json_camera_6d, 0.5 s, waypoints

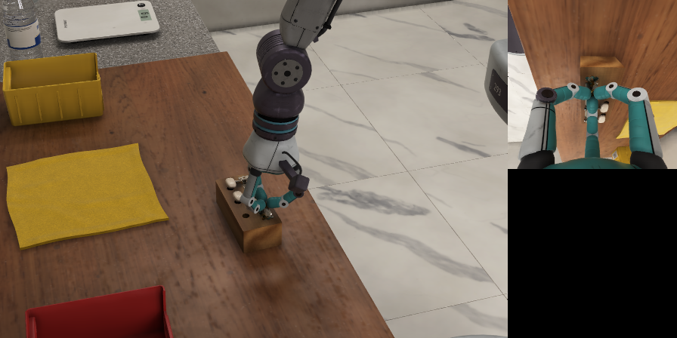R 14 52 1169, -10 82 56, -99 -15 4, 5, tips 0 -9 110, 8 5 111, -8 4 111. Camera 762, -1 -82 -57
{"arm": {"position": [0.014, 0.052, 1.169], "rotation": [-0.119, 0.548, -0.828, -0.988, -0.150, 0.043], "gripper": 0.005, "thumb": [0.000, -0.009, 0.110], "index": [0.008, 0.005, 0.111], "middle": [-0.008, 0.004, 0.111]}}

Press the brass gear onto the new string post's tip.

{"arm": {"position": [0.014, 0.055, 1.171], "rotation": [-0.119, 0.549, -0.827, -0.988, -0.150, 0.042], "gripper": 0.000, "thumb": [0.000, -0.007, 0.109], "index": [0.005, 0.002, 0.109], "middle": [-0.004, 0.002, 0.108]}}
